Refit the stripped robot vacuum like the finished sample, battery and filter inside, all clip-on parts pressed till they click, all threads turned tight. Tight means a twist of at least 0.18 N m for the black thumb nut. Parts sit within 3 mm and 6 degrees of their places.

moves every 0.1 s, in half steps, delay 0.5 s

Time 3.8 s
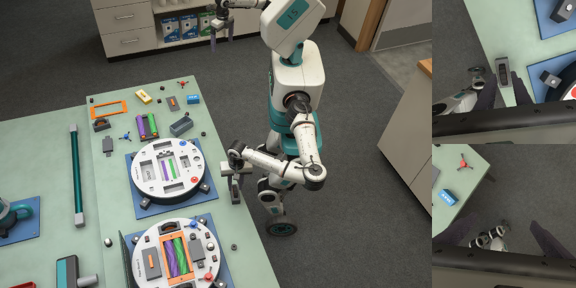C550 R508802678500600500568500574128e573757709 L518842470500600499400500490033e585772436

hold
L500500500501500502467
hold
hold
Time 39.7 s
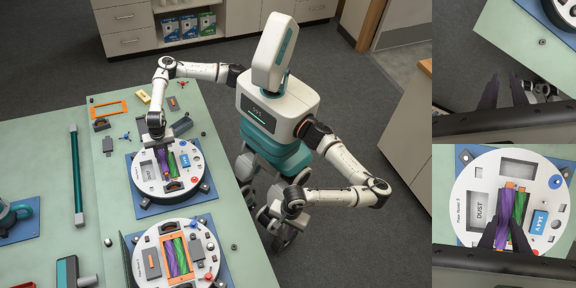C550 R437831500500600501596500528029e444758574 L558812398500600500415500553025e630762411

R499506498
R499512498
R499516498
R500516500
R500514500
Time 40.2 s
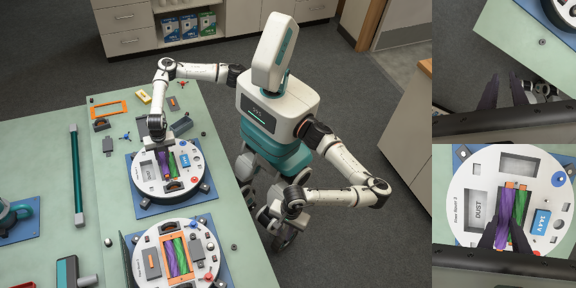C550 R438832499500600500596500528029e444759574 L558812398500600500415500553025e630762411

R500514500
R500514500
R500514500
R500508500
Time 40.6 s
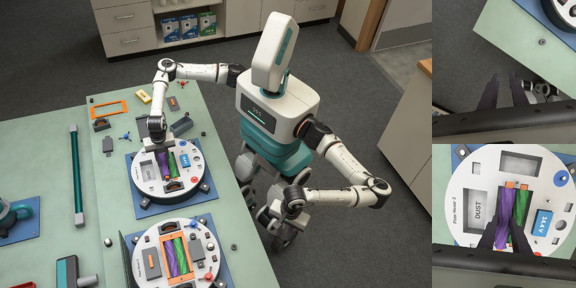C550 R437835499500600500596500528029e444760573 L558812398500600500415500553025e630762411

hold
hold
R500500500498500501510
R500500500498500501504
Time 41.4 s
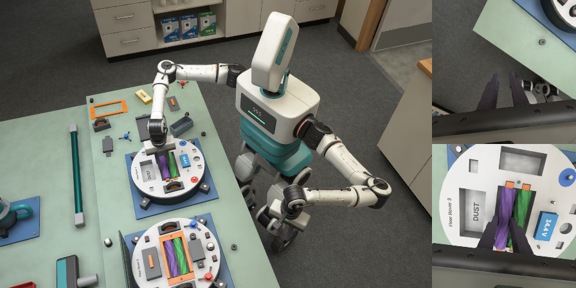C550 R437839499500600500596500528029e443762574 L558812398500600500415500553025e630762411

R481456522500500500503
R457466547
R436488570
R428500580e507500562
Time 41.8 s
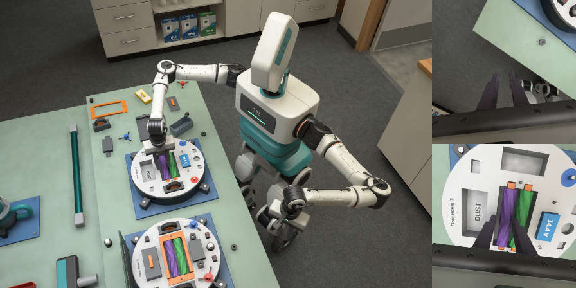C550 R437839499500600500596500528033e443761574 L558812398500600500415500553025e630762411

R429502582
R428502580
R428506580
R428510580
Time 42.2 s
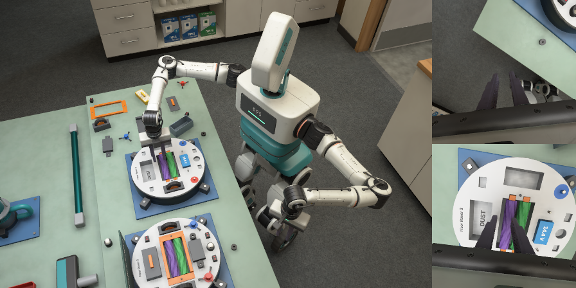C550 R430832507500600500596500528033e444759579 L558812398500600500415500553025e630762412

R428514580
R430522579
R431530577
R431536577
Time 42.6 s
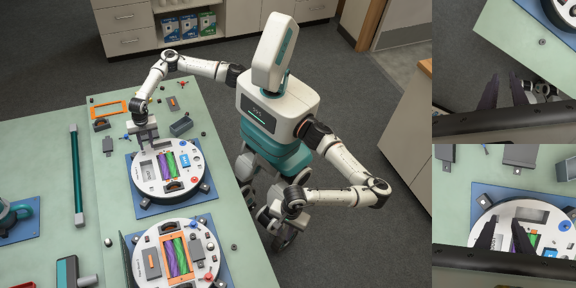C550 R412833527500600499596500528036e446761595 L558812398500600500415500553025e630762411

R432536575e500510500
R439538571e497508492
R446538559
R465538537
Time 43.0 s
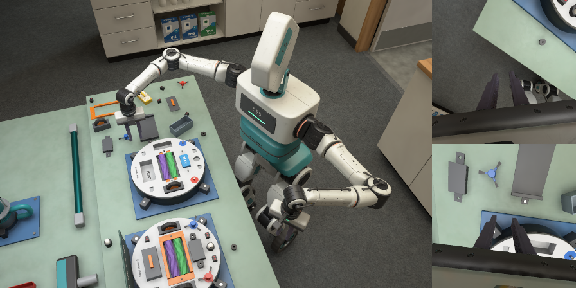C550 R396838545500600499596500528036e447765600 L558812398500600500415500553025e630762412

R484534515
R495520503
hold
hold
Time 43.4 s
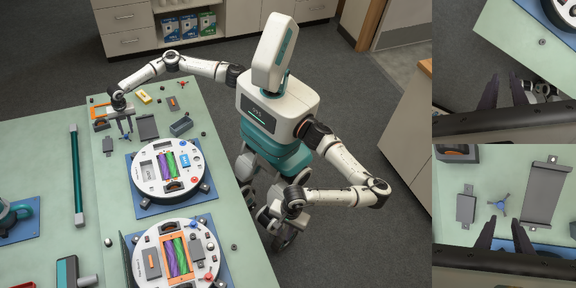C550 R383846560500600499596500528036e447768598 L558812398500600500415500553025e630762411

hold
R500518500
R500536500
R500536500
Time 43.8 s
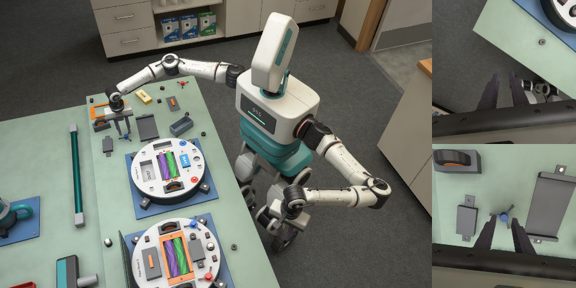C550 R381851562500600500596500528036e446770597 L558812398500600500415500553025e630762411

R500524500
R500510500
hold
hold
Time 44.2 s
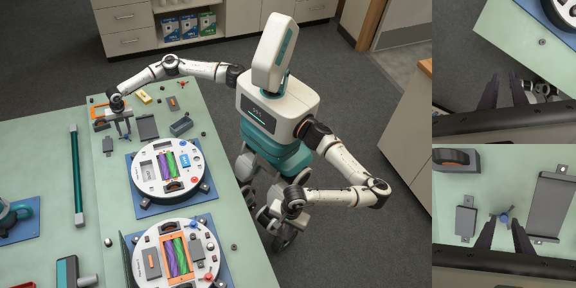C550 R381855562500600500596500528036e446771596 L558812398500600500415500553025e630762411

R500500500500500500464
hold
hold
hold
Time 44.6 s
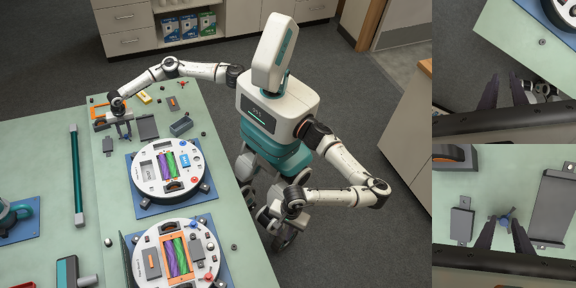C550 R381858562500600500596500528036e446773595 L558812398500600500415500553025e630762411

hold
hold
R500498500
R500484500
R500466500
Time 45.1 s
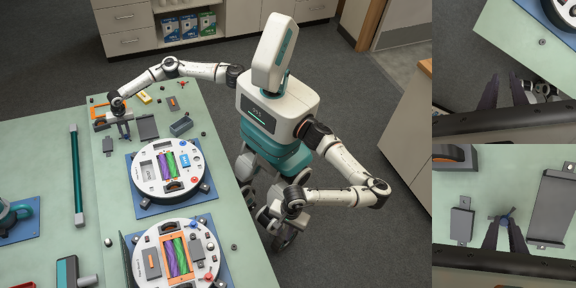C550 R381858562500600500596500528019e446773595 L558812398500600500415500553025e630762411

R500448500
R498438501
R500450500
R500468500
R500484500
hold
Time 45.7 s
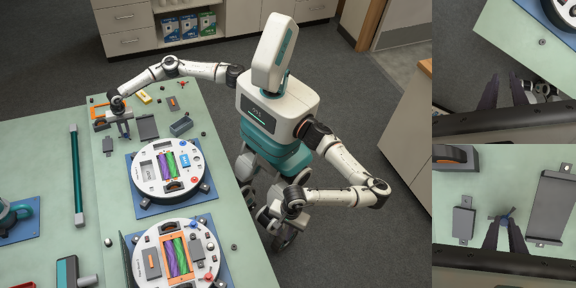C550 R381854562500600500596500528019e446771596 L558812398500600500415500553025e630762411

hold
hold
R525494491
R552486480
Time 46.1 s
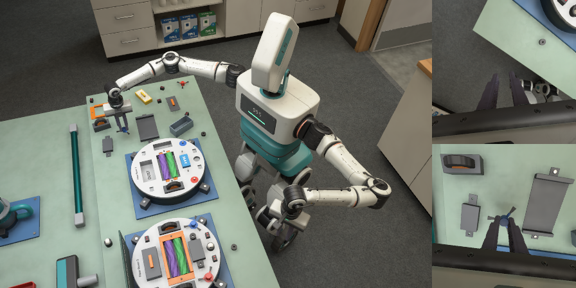C550 R381844562500600500596500528019e447767598 L558812398500600500415500553025e630762411

R573478473
R585474469
R591472467501500497500
R591472467
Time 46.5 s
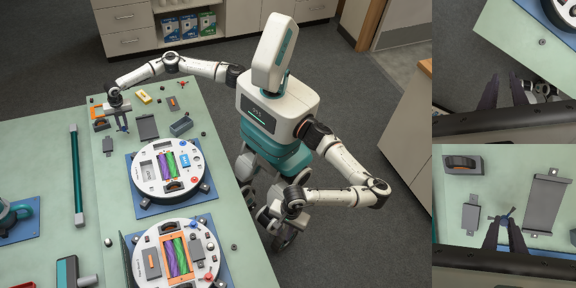C550 R383843562500600500596500528019e447767600 L558812398500600500415500553025e630762411

R591474467e514492525
R592476466e511488517
R594478465
R594482465
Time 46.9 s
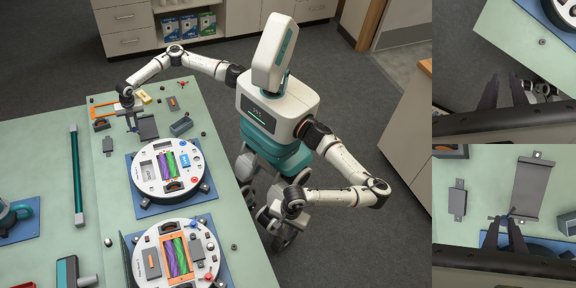C550 R400837555499600500596501528019e452765610 L558812398500600500415500553025e630762411

R592484466
R592486466
R593486463
R591488464
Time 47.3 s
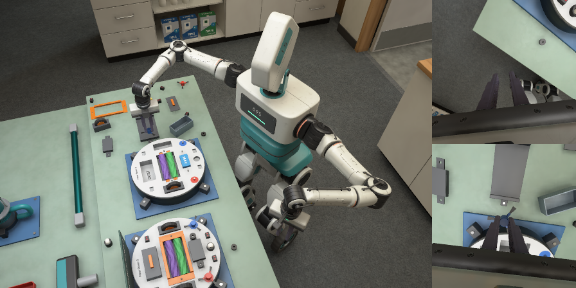C550 R421832548499600500596501528019e455763615 L558812398500600500415500553025e630762411

R586494467
R575502472
R546514482
R519522492
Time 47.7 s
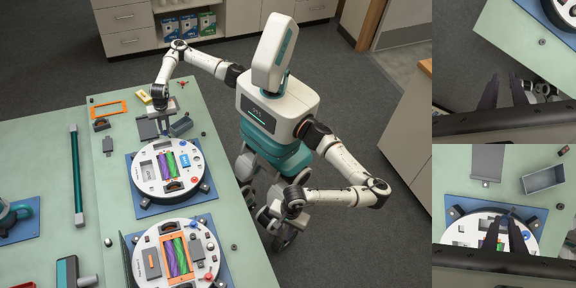C550 R441828540499600500596501528019e454762614 L558812398500600500415500553025e630762411

R504518499
hold
hold
hold
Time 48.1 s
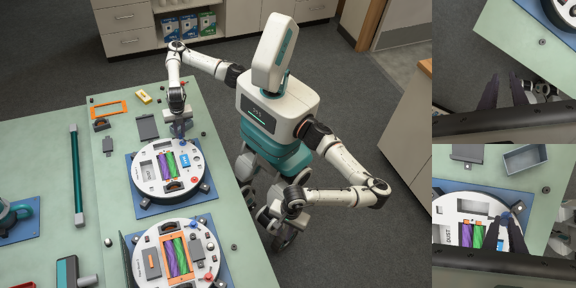C550 R457829534499600500596500528019e452761609 L558812398500600500415500553025e630762411

R499506498
R499512498e499496498
R500516500
R500516500
R500514500
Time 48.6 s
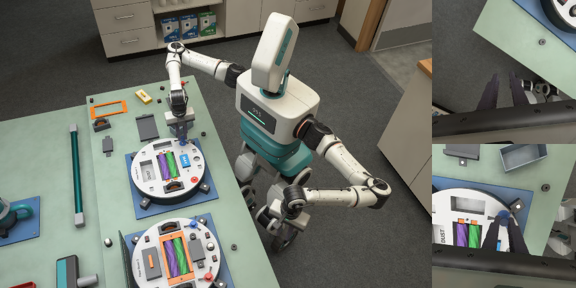C550 R458831534500600500596500528019e452762609 L558812398500600500415500553025e630762411

R500510500
R500510500
R500512500
R500508500
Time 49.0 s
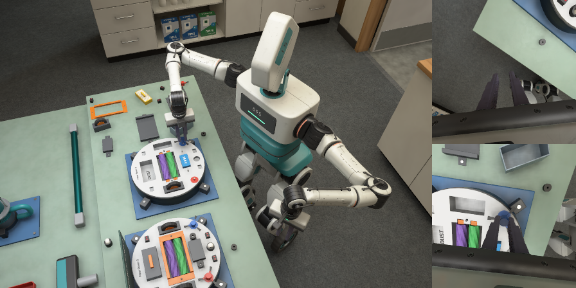C550 R457834534500600500596500528019e451762609 L558812398500600500415500553025e630762411

hold
hold
R500514500
R500522500
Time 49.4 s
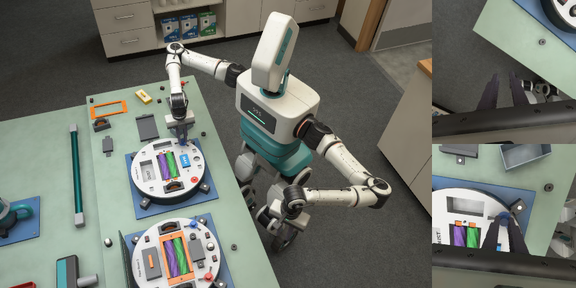C550 R457836534500600500596500528019e451763609 L558812398500600500415500553025e630762411

R500528500
R500534500
R500534500
R500532500499500498500
R500518500
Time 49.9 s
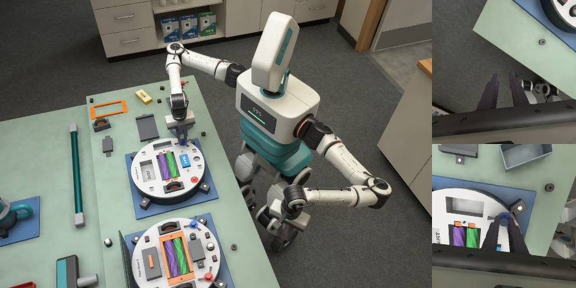C550 R457837534500600500596500528019e451763608 L558812399500600500415500553025e630762411

R500506500
R500500500
R500496500
hold
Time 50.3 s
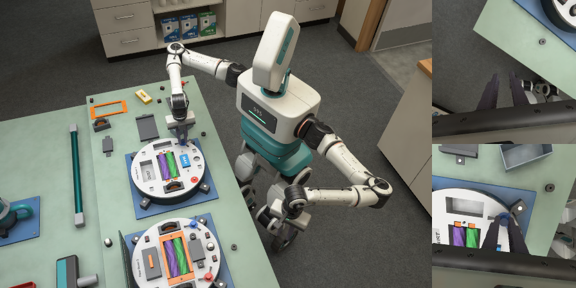C550 R457837534499600500596501528019e451763609 L559812399500600500415500553025e630762412

hold
hold
R500498500500500500510
R500500500500500500509
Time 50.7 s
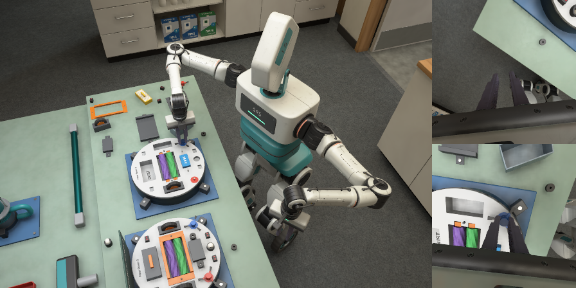C550 R457837534500600500596501528019e451763609 L558812398500600500415500553025e630762411

R500502500
R500502500
hold
R500496500
R501472504500504500500
R498452516500512500540
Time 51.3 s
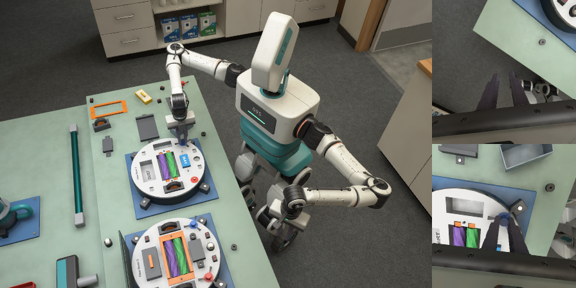C550 R457837534499600500596501528029e451763609 L558812398500600500415500553025e630762411

R494464549502536499540
R489488581502560499540
R483512595500572500540
R477526596500574500523
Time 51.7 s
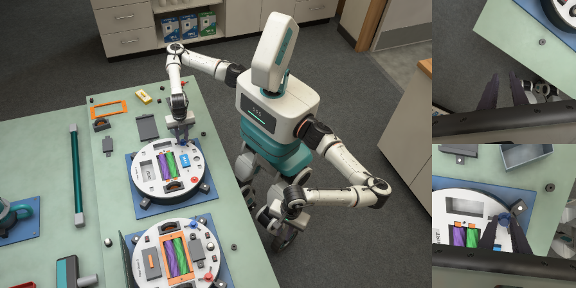C550 R457836534500600500596500527028e452763609 L558812398500600500415500553025e630762411

R478532598502574499500
R485532598502572499500
R496534589501564502500e583530558
R504536572501552502500e571526542
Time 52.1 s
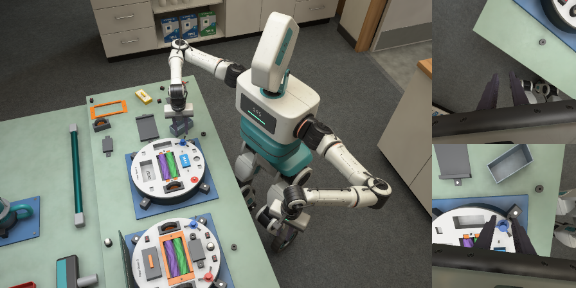C550 R456830544500600500600500501047e457764619 L558812398500600500415500553025e630762411

R504534543501532502500e542514520
R502530518502512499500e513502506
R499518503
hold
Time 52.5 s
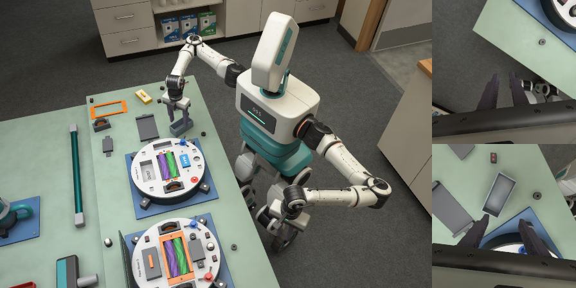C550 R451837569500600499581499442070e480773641 L558812398500600500415500553025e630762412

R502500499501500502500
hold
hold
R500520500
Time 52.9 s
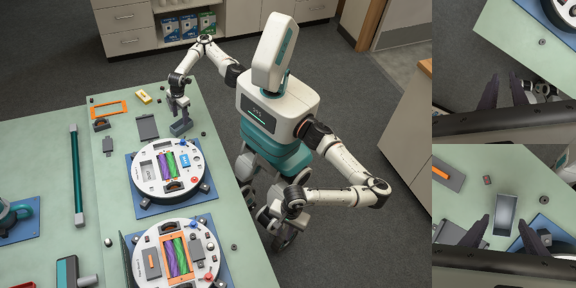C550 R452844577500600500567499426070e486775644 L558812398500600500415500553025e630762411

R502538499500498500500
R502536499
R500526500
hold
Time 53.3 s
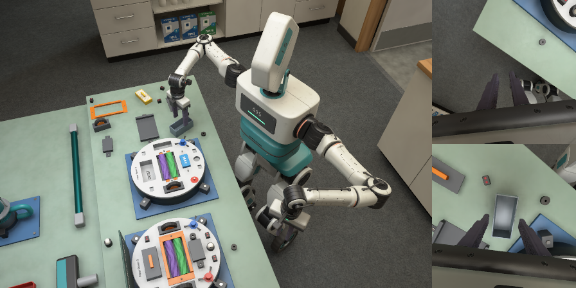C550 R452844576500600500567500426070e486775644 L558812398500600500415500553025e630762411

R500504500
hold
R500500500500500500493
hold
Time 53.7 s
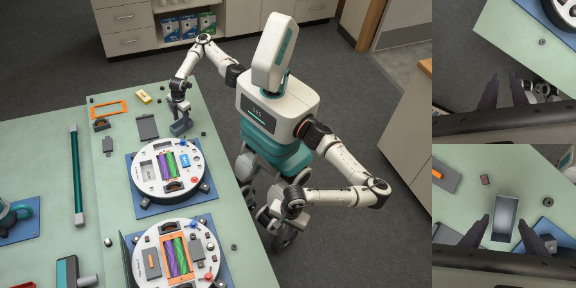C550 R452851576500600500568500427070e485774643 L558812398500600500415500553025e630762411

hold
hold
hold
R500500500500500500493
hold
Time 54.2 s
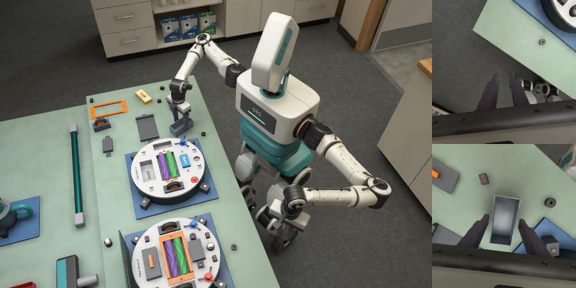C550 R452852576500600500568500427070e485774643 L558812398500600500415500553025e630762411

R500500500500500500493
hold
hold
R500490500
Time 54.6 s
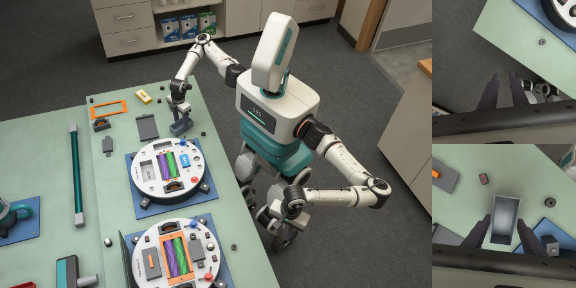C550 R452852576500600500568500427056e485774643 L558812398500600500415500553025e630762411

R500474500500500500493
R500456500500500500504e507510503
R500442500
R500444500
R501460502
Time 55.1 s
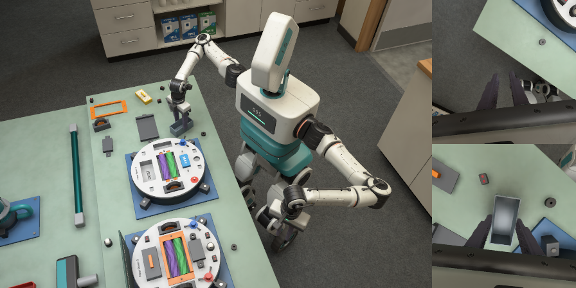C550 R452852576500600500568500427055e485774643 L558812398500600500415500553025e630762411

R500476500
hold
hold
hold
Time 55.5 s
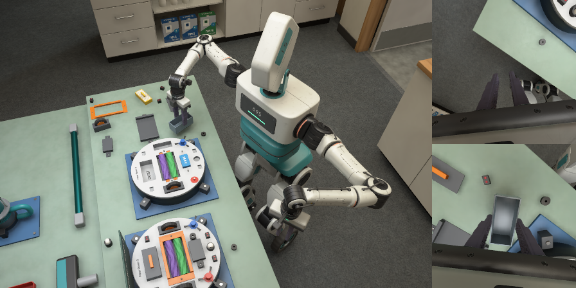C550 R452841576499600500568500427055e486775644 L558812398500600500415500553025e630762411

hold
hold
R491482479500492500500
R481462457499484498500
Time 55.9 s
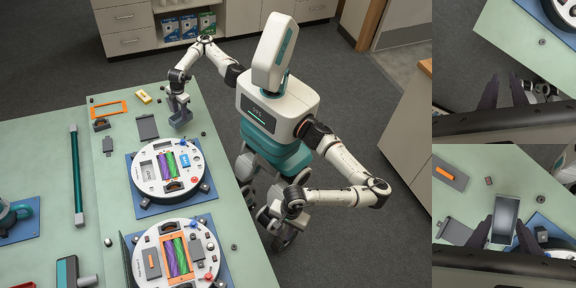C550 R452837576500600500568500427055e485775644 L558812398500600500415500553025e630762411

R475450440500478500500
R470448429500472500500
R466462419500468500500
R465478413498468501500
R464488412498466501500e438466428
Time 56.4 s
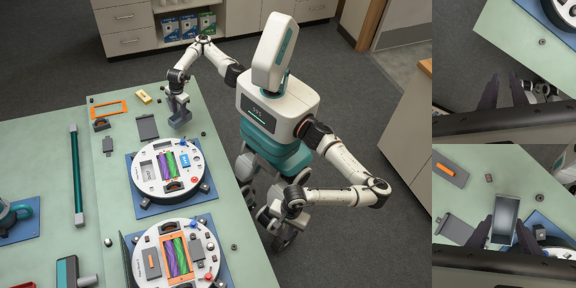C550 R451834573500600500571500430055e483774642 L558812399500600500415500553025e630762411

R464492412498466501500
R462494410498466501500
R462498410498466501500
R461498411498466501500
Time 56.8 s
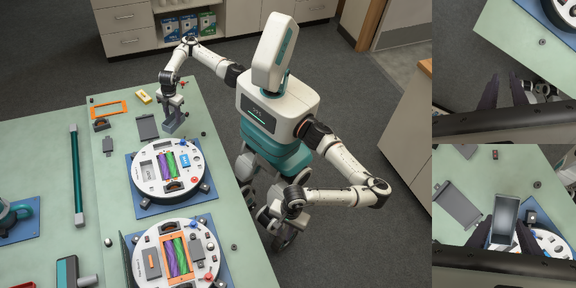C550 R443824554500600500586500450055e462766626 L558812398500600500415500553025e630762411

R462498413498466501500
R464498412498466501500e475484411
R462498410498466501500
R461498411499466503500
